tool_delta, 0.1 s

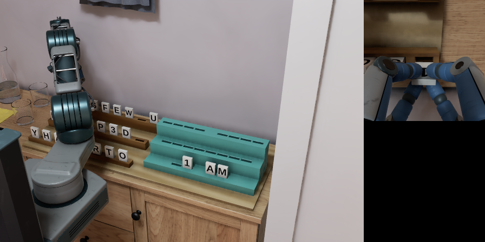R -477 794 1609, 0 100 0, -36 0 93, 16, tips 0 -18 156, 17 0 157, 0 17 156, -17 0 157. Base. Camera 917, -1 51 86, 100 1 0

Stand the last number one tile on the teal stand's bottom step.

R500500473500500500485t500506497i489500494m500490495r511500494 B500500500
